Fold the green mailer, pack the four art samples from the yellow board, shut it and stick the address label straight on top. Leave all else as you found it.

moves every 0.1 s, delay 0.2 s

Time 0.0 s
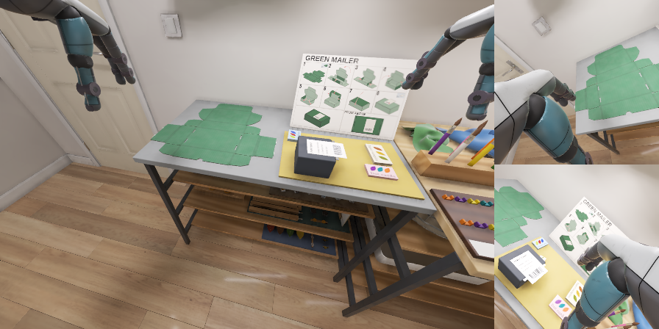C542 R594533336500600499493501600119t521486652i530630654m506630655e669504224 L430531343500600500508500400119t521514652i530370654m506370654e356554278

hold
R500498500 L500498500
R500495500e500494499 L500495500e499494499
R500490499e499487497 L500490499e500489498
R500485499e499480496 L500484499e500484497
R500480499e499475496 L500480499e502482498
R500476500e498471495 L500476500e502479498
R500473500501500500500e497469495 L500474500e503477500
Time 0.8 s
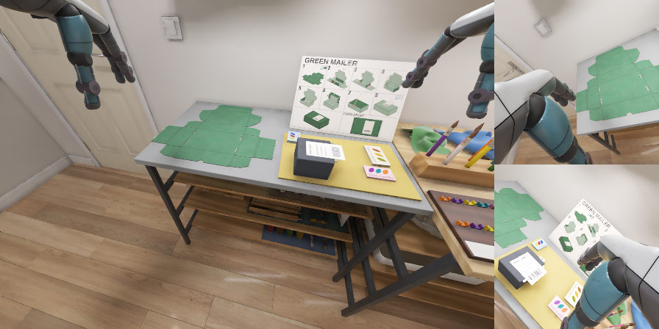C542 R594533337500600499493501600119t521486652i530630654m506630655e668501224 L430531344500600500508500400119t521514652i530370654m506370654e356552279

R500473500e497469495 L500473500501500500500e503477501
R500477500e498473496 L500476500e502479499
R500479500e498475497 L500479500e502480498
R500479500e499475497 L500480500e502480499
R500477500e498473497 L500478500e502479499
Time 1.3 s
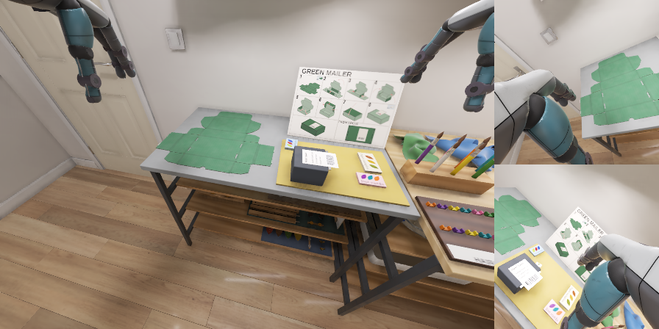C542 R593531340500600500493500600119t521486652i530630654m506630655e667497225 L430529347500600501508501400119t521514652i530370654m506370654e358552282

R500478500e498474497 L500478500e502479499
R500479500e499476497 L500479500e502480499
R500478500e498475497 L500478500e502479499
R500479500e499476497 L500479500e502480498
R500478499e499474496 L500478499e502479498
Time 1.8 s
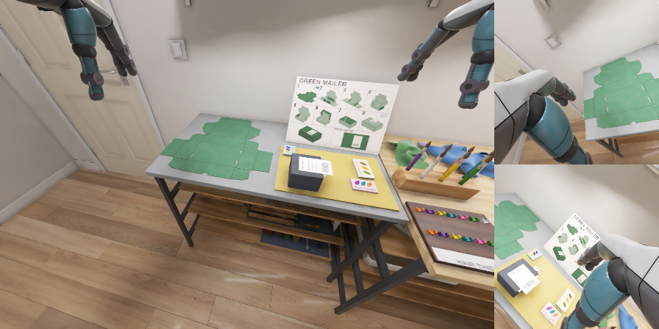C542 R593531342500600500493500600119t521486652i530630654m506630655e665494226 L429529349500600501508501400119t521514652i530370654m506370654e358553284

R500477499e498473496 L500477499e502478498
R501478500e498474496 L500478500e502479498
R500480500e499475497 L500480500e502480498
R500478500e499473496 L500478500e502479497
R500475500501500500500e498470496 L500476500e502476496
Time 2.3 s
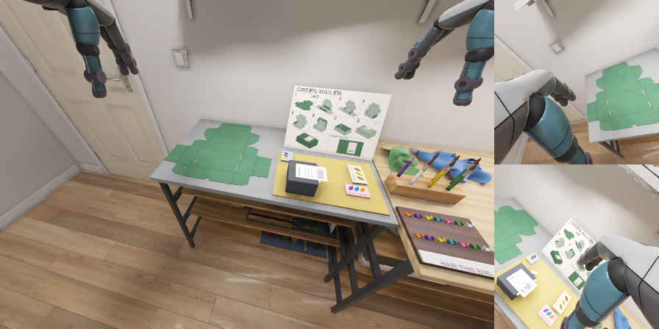C542 R593531345500600500493500600119t521486652i530630654m506630655e664494227 L429529352500600501508501400119t521514652i530370654m506370654e359554286

R500474499e498468495 L500474499e502474496
R500475499e497468495 L500475499501500500500e502475495
R500477499e497469496 L500477499e502477495
R500478500e497470496 L500478500e502477494
R500478500e497469495 L500477500e502476494
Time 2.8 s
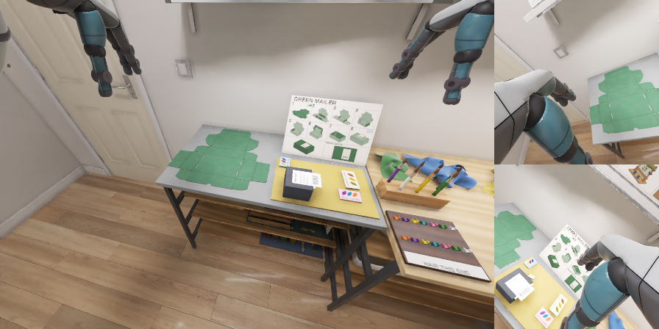C542 R593532349500600501493499600119t521486652i530630654m506630655e662490230 L429530357500600502508502400119t521514652i530370654m506370654e360555288

R501479500e497469495 L500479500e503477493
R500479500e497468495 L500480500e503479492
R500479501e496466496 L500481500e504478491
R500484501e495465496 L500484500e503480489
R500490501e495468497 L500490501499500500500e503483487
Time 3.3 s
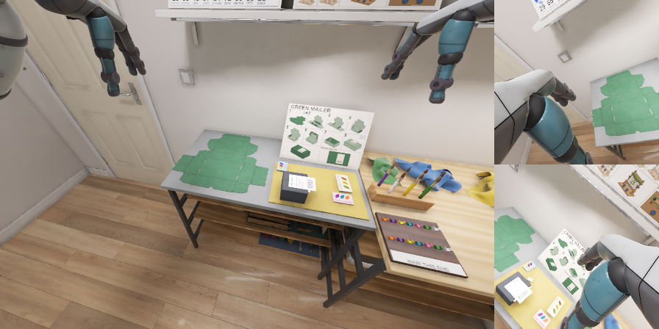C542 R592535356500600501493499600119t521486652i530630654m506630655e660487235 L428532364500600502508502400119t521514652i530370654m506370654e361557292

R500495502499500500500e496478499 L500496502e503491491
R500500502 L500502503499500500500e503499497
R500505502 L500506503e502505501
hold
hold
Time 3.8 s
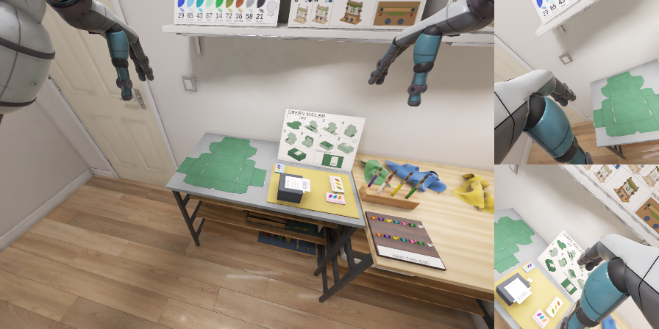C542 R592542364500600499493501600119t521486652i530630654m506630655e658486243 L428540372500600500508500400119t521514652i530370654m506370654e362563296

L500497497
hold
hold
B502503499
B504506497
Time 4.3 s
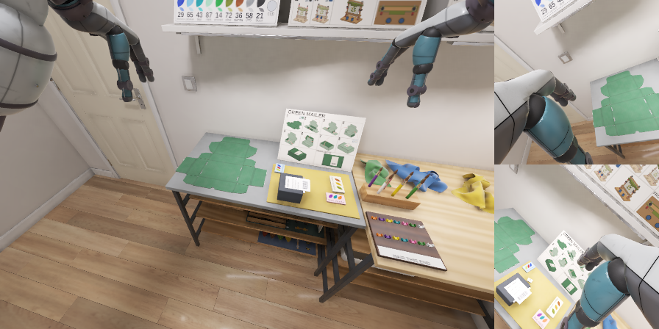C542 R592541364500600500493500600119t521486652i530630654m506630655e658486242 L428539371500600500508500400119t521514652i530370654m506370654e362562295

B507510495
B509514493
B512519491
B514522489
L498500501 B516525488
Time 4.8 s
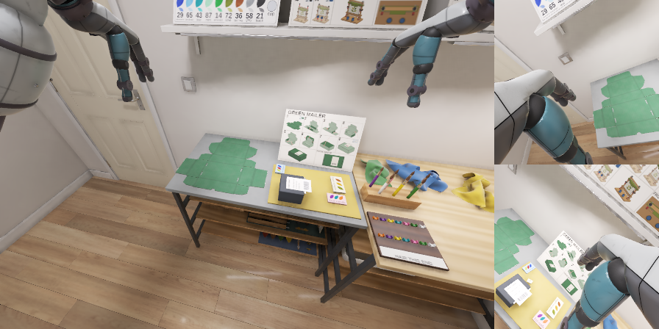C542 R592541364500600500493500600119t521486652i530630654m506630655e656486242 L428539371500600500508500400119t521514652i530370654m506370654e360562296

B518527486
B521530485
B522533483
B524535483
B525537481
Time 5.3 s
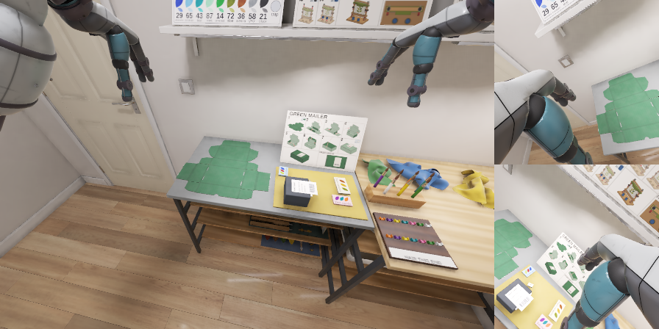C542 R592541364500600500493500600119t521486652i530630654m506630655e656486242 L428539371500600501508501400119t521514652i530370654m506370654e360562297

B526539481
B526540480
B527541480
B528541479
B528541479
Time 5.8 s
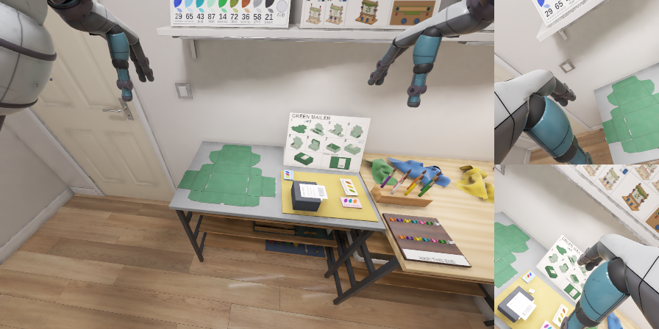C542 R592541364500600500493500600119t521486652i530630654m506630655e656486242 L428539371500600500508500400119t521514652i530370654m506370654e360562298

B527541480
B527540480
B526539481
B526538481
B524536482
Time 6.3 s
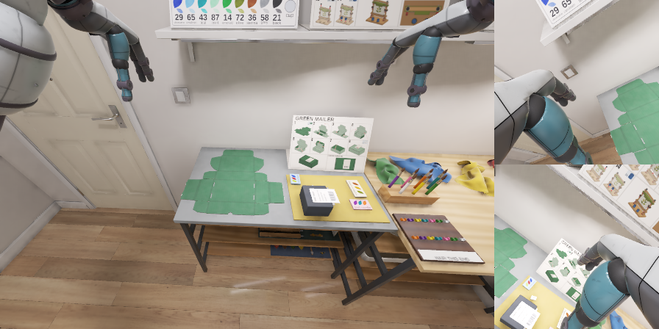C542 R592541364500600500493500600119t521486652i530630654m506630655e656486241 L428539371500600500508500400119t521514652i530370654m506370654e360562297

B523534483
B521531484
B519529486
B517526487
B515523489
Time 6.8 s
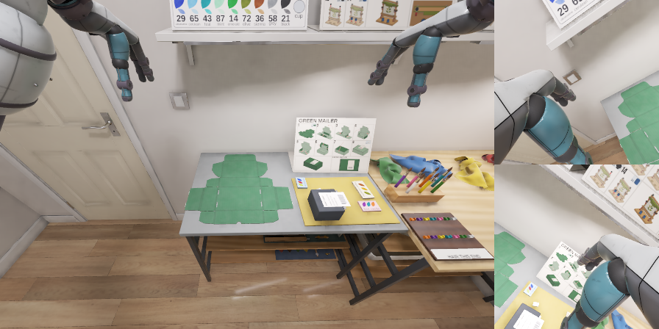C542 R592541364500600500493500600119t521486652i530630654m506630655e657486241 L428539371500600500508500400119t521514652i530370654m506370654e361562296

B513519490
B510516492
B508512494
B506509496
hold
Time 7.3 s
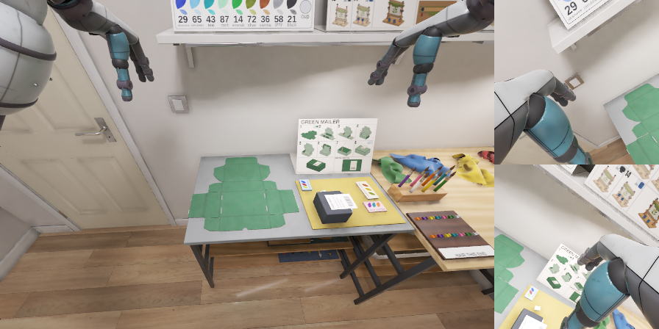C542 R592541364500600500493500600119t521486652i530630654m506630655e657486241 L428539371500600500508500400119t521514652i530370654m506370654e362562295

hold
hold
hold
hold
hold
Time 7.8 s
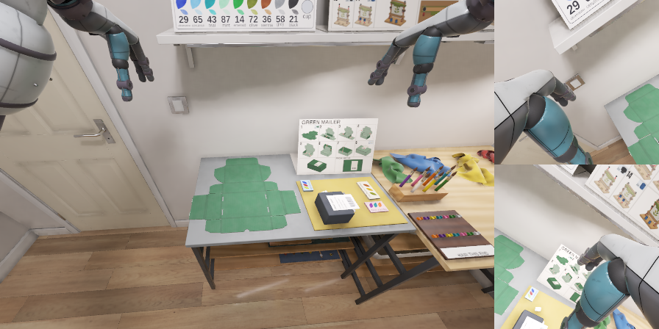C542 R592541364500600500493500600119t521486652i530630654m506630655e658486241 L428539371500600500508500400119t521514652i530370654m506370654e362562295

hold
Li499500500m500502500
Li497500500m500524498
Li494500500m500554482
Li493500499m502567454
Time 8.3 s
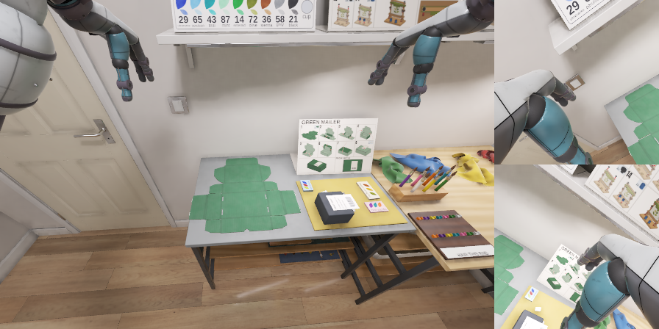C542 R592541364500600500493500600119t521486652i530630654m506630655e658486241 L428539371500600500508500400119t521514652i529370654m506371654e362562295

Lm503550448
Lm502523462
Lm501506484
Lm500502492
Lm500500494
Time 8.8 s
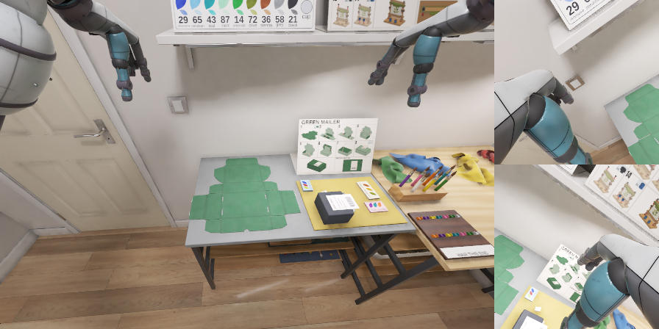C542 R592541364500600500493500600119t521486652i530630654m506630655e658486241 L428539371500600500508500400084t521514652i522374654m508445600e362562295

Ri499500500m500498500
Ri497500500m500476498
Ri494500500m501446482
Ri493500499m502432454
Rm502450448
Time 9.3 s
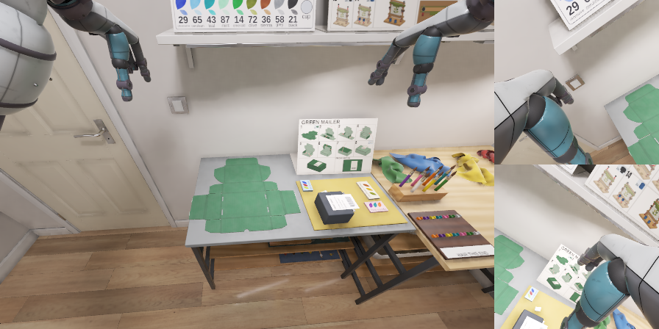C542 R592541364500600500493500600119t521486652i529630654m506625654e658486242 L428539371500600500508500400083t521514652i522375654m508445593e362562295

Rm502477461
hold
Rm501498492
Rm500500494 Lt500498501i499498500
Rm500500496 L504512495502500500500e490499489
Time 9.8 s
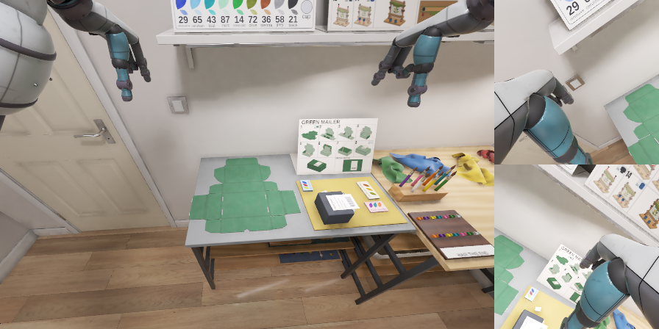C542 R592541364500600500493500600083t521486652i522625654m508554598e658486241 L428539371500600500508500400083t521514652i522375654m508445593e362562295

L511530486504499501500t500499500i500501500e476496473
L515545479506498501500t500498501e472501466
L517548476506498500500t500498501i500503501e479512470
L518551476506498500500t500494501i500503501
L518550478506498501500t500495501i500507501m500500499
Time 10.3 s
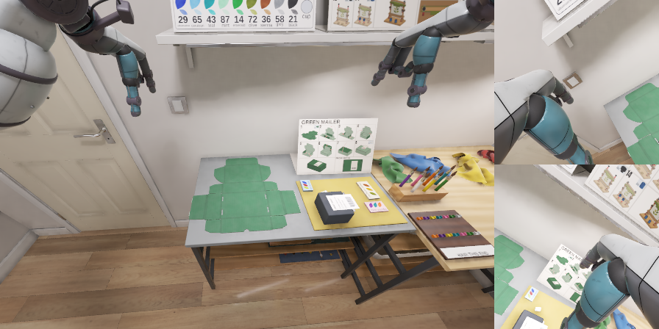C542 R592541364500600500493500600083t521486652i522625654m508554593e658486241 L431549367498600505509506401082t522512652i522374654m508445593e355561287

L518550479506499501500t500486503i500516503m500500496
L518550479506499501500t500499500i500503500m501500500
L517549478506498501500t500498499i500500499m500500501
L517549477506498501500t500503498
L518549477506498501500t500499499i500501499e499524485
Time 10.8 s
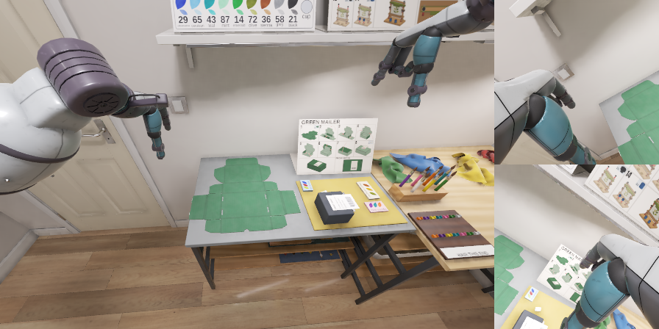C542 R592541364500600500493500600083t521486652i522625654m508554593e658486241 L441577355496598518512518402066t522502655i522386656m509445592e350577275

L518550478506499501500t500496500i500503500
L515542483505499501500t500495500i500505500
L508524491t500495500
L503507498i500504500
Lt500485501i501515501m500500497
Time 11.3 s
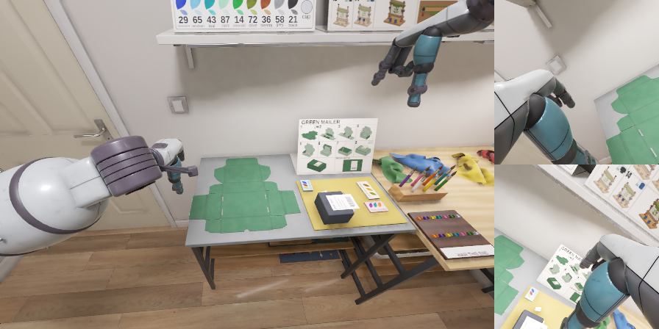C542 R592541364500600500493500600083t521486652i522625654m508554593e658486241 L449599346494596528515528405062t522499653i522387655m508445593e351588269

Lt500499500i500502500m500501500
Lt499501500i499496500
Li499491499m500500502
L501504500501500500500t500500499i500501499
L504522501503499500500t500497500i500503500
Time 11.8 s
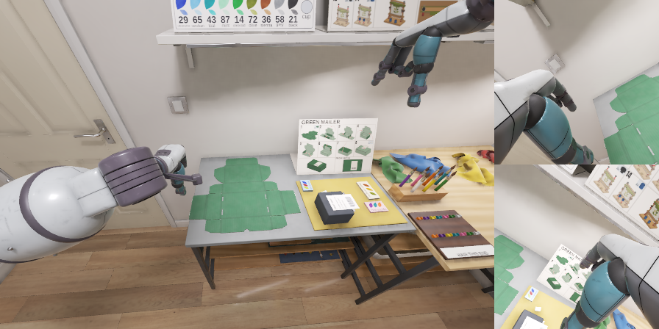C542 R592541364500600500493500600083t521486652i522625654m508554593e658486241 L449600346494596527515528405055t522494654i521390655m508446593e351588269

L508542502504498500500t500496500i500505500
L510553503505498501500t500495500i500504500e508527489
L511552503506499501500t500495500i500506500m500500499e508525489
L511551501506499501500t501483499i502518499m500500496e509526488
L512550497506499501500t500499500i500502497m501500500e511528487
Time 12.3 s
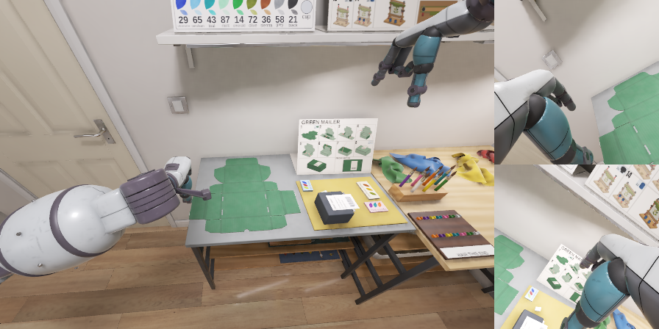C542 R592541364500600500493500600083t521486652i522625654m508554593e658486241 L452616347493594533517534407050t521490653i522395654m508446593e354598264

L513546490506498501500t500501498i500500492m500500501e512527486
L515542483506498501500t500502492i499495493e512526485
L516539474506499501500t500493498i500505500m500500499e513527483
L517536467506499501500t501480497i502516500m500501496e513528481
L519533463506499501500t500503500i500499499m500500501e514528480
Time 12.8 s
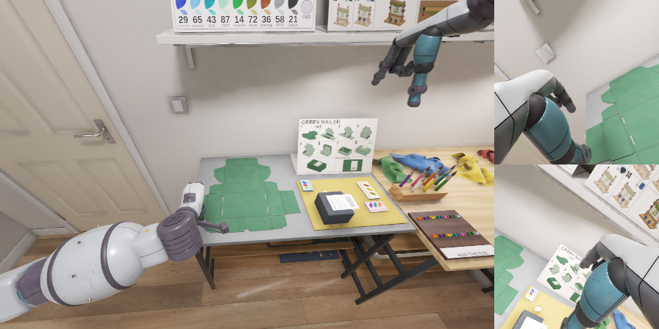C542 R592541364500600500493500600083t521486652i522625654m508554593e658486242 L459639343490590542519543412040t522484649i522401647m508445593e360612257

L519530462506498501500t501503498i500496500m500500501e516527480
L519531460505498501500t500497502i500504497m500500499e517527480
L517529463504499501500t499506499i499496498m500500501e515524481
L511518477503499500500t500501498i500499500m500500501e510515488
L504507492t500493496i500504500m500500499
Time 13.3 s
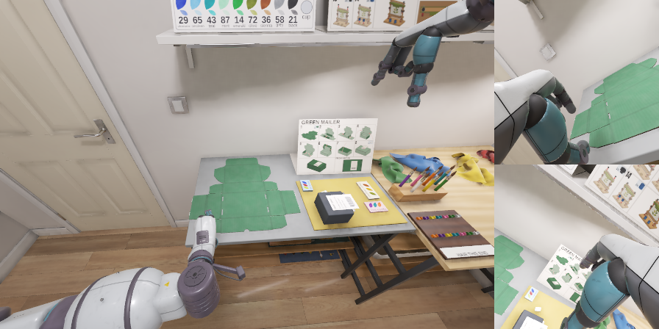C542 R592541364500600500493500600083t521486652i522625654m508554593e658486242 L468655325488586550520552417029t522477650i523409648m508446591e368625247

L500501500500500500500t499503497i500496500m500500501
hold
Li499492499
hold
R502500500
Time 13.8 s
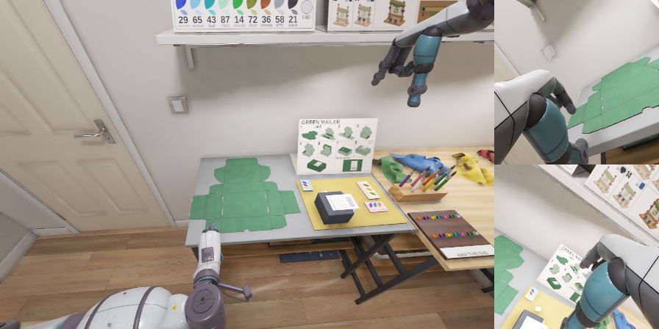C542 R592541364500600500493500600083t521486652i522625654m508554593e658486241 L470658321488585552520553418037t521481646i522402647m508446593e369626246

R504502500 Lt501500499
R507503500500499500500 Lt501500499
R509505500
R512506499500498500500
R514508499500498500500
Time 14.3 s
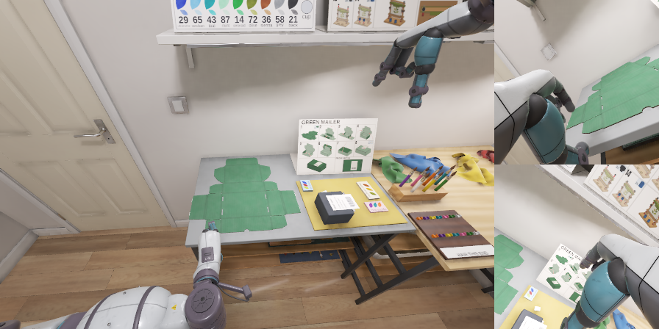C542 R594542364500600500492500600083t521486652i522625654m508554593e659489241 L470658321488585552520553418039t522483645i522401646m508446593e369626246

R516510499499497500500
R518512500499497500500
R519515500499496500500
R520516500500496500500
R520519499500495500500e510527495
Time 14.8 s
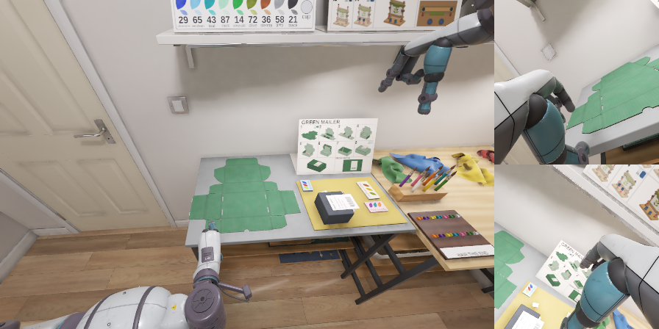C542 R601547364500600499487501599083t521486652i522625654m508554593e664499239 L470658321488585552520553418039t522483645i522401646m508446593e368626246

R520522499499495500500e510529496
R519524500499494500500e510533498
R517528501499493500500e510538499
R515531501499492500500e508539501
R512534502499491500500e507542503
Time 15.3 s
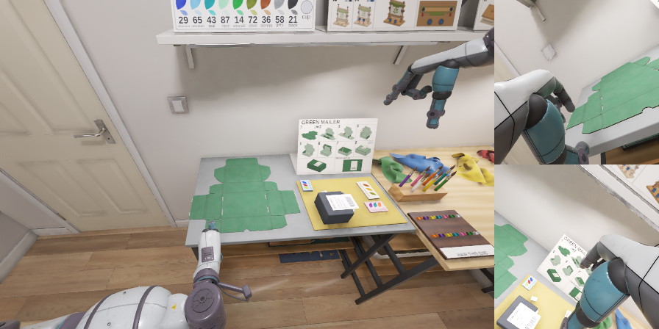C542 R611558364499600498478502597083t521486652i522625654m508554593e669516238 L470658321488585552520553418039t522483645i522401646m508446593e368626246

R509534503500490500500e505543505 L500499501
R506537503500489501500e504544506
R501541503500488501500e502546508
R497541505500487500500e498547511
R492543507500486500500e497548513
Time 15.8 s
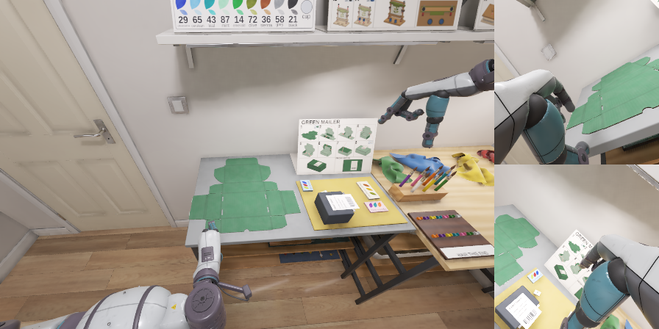C542 R616575365498600497461502592083t521486652i522625654m508554593e672539240 L470658321488585552520553418039t522483645i522401646m508446593e368626246

R486542509502485500500e494550516
R480546510501484501500e491553519
R477543510501484501500
R471542512501485502500
R468542512501486502500e483545524
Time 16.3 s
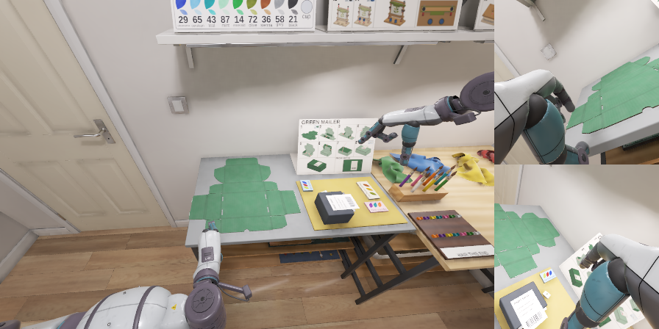C542 R609597368498600498439500579083t521486652i522625654m508554593e668564248 L470658321488585552520553418039t522483645i522401646m508446593e368627246

R465542513500487502500e480541526
R462541514499488502500e478539528
R457539514498489502500e475538530
R454539513498489502500e473536531
R451533512499488502500e471532531
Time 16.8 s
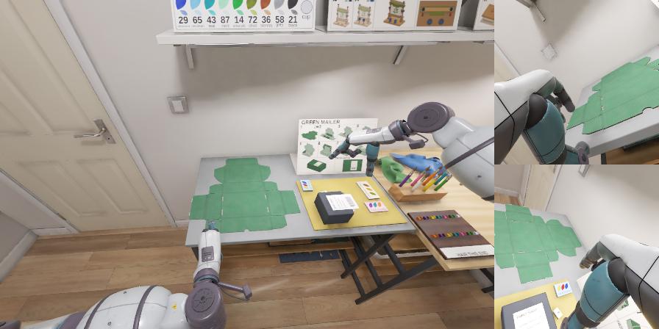C542 R592618375494600497422497562083t521486652i522625654m509554593e658586262 L470658321488585552520553418039t522483645i522401646m508446593e369627246

R449532510499488502500e470529531
R446529509499488501500e469526531
R446526509500487501500e468523532
R445521508500487500500e467520531
R445519506500487500500e467517530
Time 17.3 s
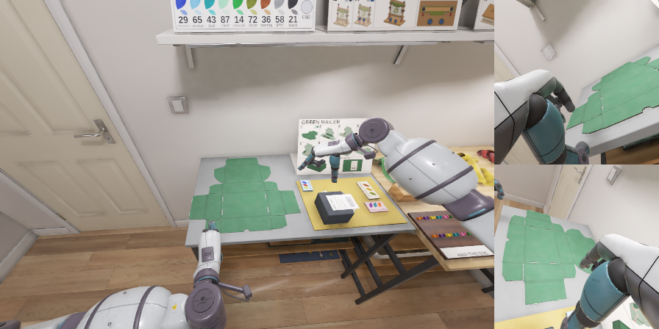C542 R566635380492599493410496544083t521486652i522625654m509554593e642600278 L470658321488585552520553418039t522483645i522401646m508446593e369627246

R446516505501488500500e467514528
R449514504501488500500e468512526
R451511502501488500500e469509525
R453509501501488499500e470507523
R456507501502490499500e472506521
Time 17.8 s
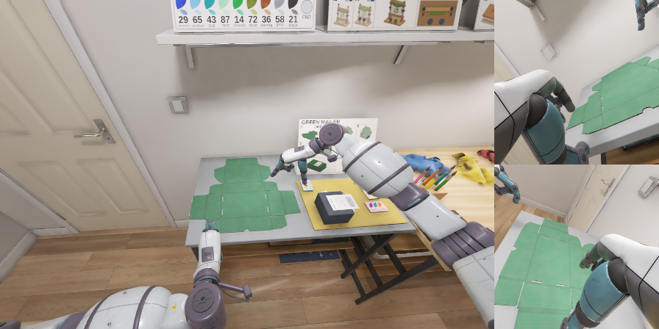C542 R539643382494599491403496523083t521486652i522625654m509554593e625607293 L470658321488585552520553418039t522483645i522401646m508446593e369627246

R459506500502490499500e474505519
R463506498501491499500e476503517
R467503499501492499500
R471502499501493499500
R475503498501494500500
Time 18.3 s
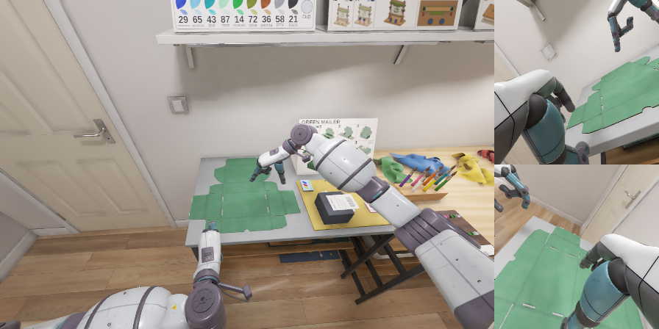C542 R517647382497600493400497505083t521486652i522625654m508554593e612609303 L470658321488585552520553418039t522483645i522401646m508446593e369626246

R479502498501495500500
R484501499501495499500
R488500499501496499500
R492500499
hold
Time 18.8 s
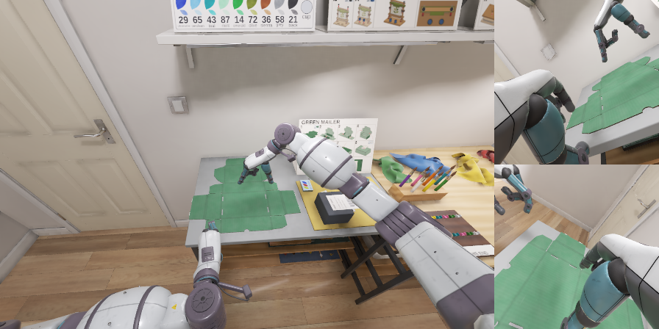C542 R507648382499600494400499495083t521486652i522625654m509554593e604610307 L470658321488585552520553418039t522483645i522401646m508446593e369626246

hold
hold
R500500500
R499503500
R499519500e500504497
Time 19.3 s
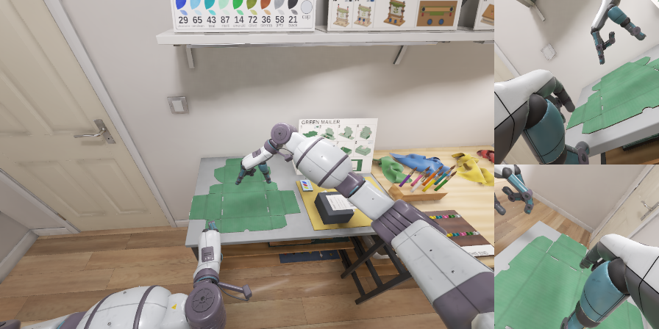C542 R505648382499600494400499494083t521486652i522625654m509554593e604610307 L470658321488585552520553418039t522483645i522401646m508446593e368626246

R499536500
R500547499
R499545500501499500500
R499539500
R499531499501500500500
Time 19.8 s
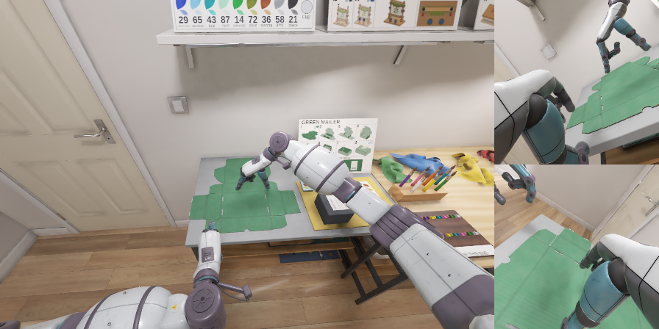C542 R505662381499600494400499494083t521486652i522625654m509554593e602615304 L470658321488585552520553418039t522483645i522401646m508446593e368626246

R500523499
R500517500
R500510500
hold
hold
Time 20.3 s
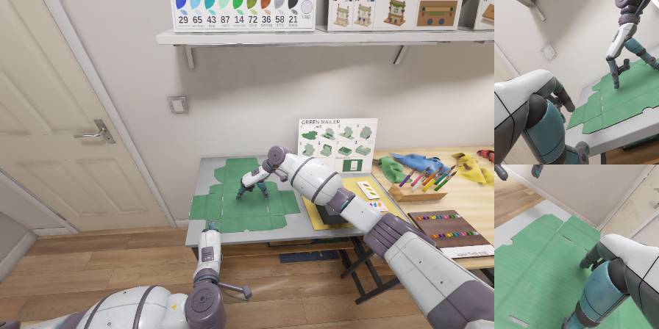C542 R504675381499600495400499493083t521486652i522625654m509554593e599619302 L470658321488585552520553418039t522483645i522401646m508446593e368626246

hold
R500501500
R500504500
R500505500
R500505500
R500505500i499505498
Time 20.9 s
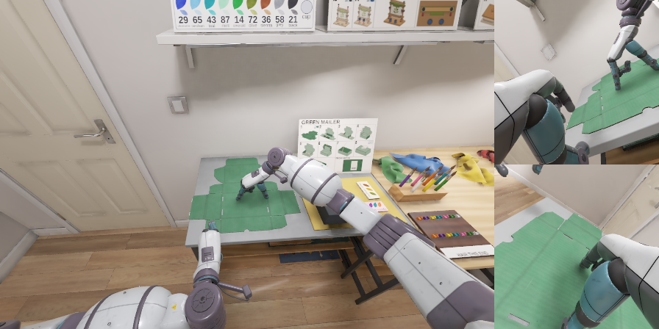C542 R504676381499600495400499493084t521486652i522625654m508554593e599619302 L470658321488585552520553418039t522483645i522401646m508446593e368626246

R500505500i499506498
hold
Ri500506498
Ri500504498
Ri500502499
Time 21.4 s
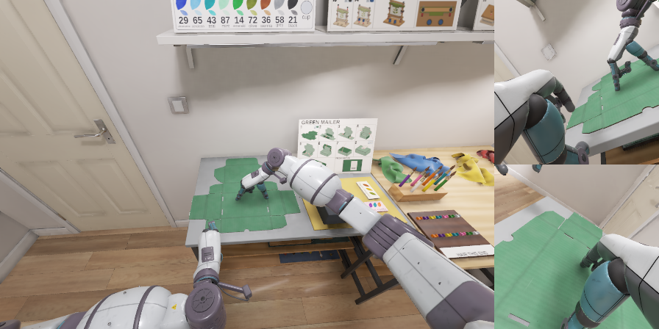C542 R504677381500600495400499493086t521485652i521630653m509554593e599619303 L470658321488585552520553418039t522483645i522401646m508446593e369627246

Rt500502501
R500505499
R498505491
R495506482i501502499
R493506476
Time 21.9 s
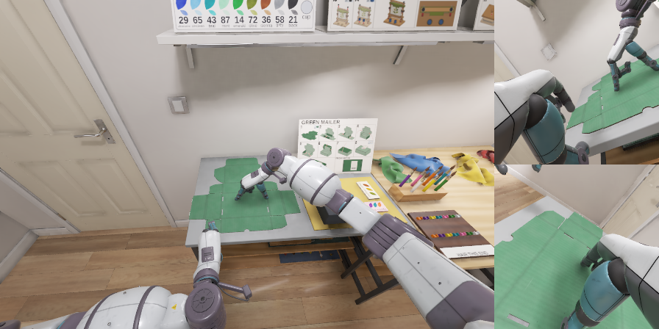C542 R504677381500600495400499494087t521485651i521630653m509554593e599619302 L470658321488585552520553418039t522483645i522401646m508446593e369626246

R492506474t505504502
R492506474t505505502
R492507474t506506503i502504499
R492507474
R492507474t506507503i502504499
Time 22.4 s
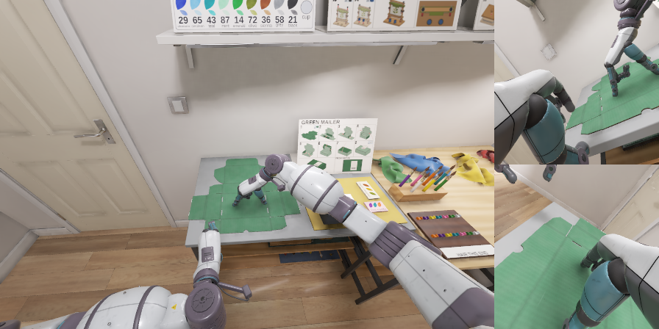C542 R500677371499600496400499494087t519484651i521628653m509554593e603622297 L470658321488585552520553418039t522483645i522401646m508446593e368626246

R492507474t507507503i502502499
R492507475t508507503
R494507483t508507503i502500500
R498507492
R500507497t506509503i501501500
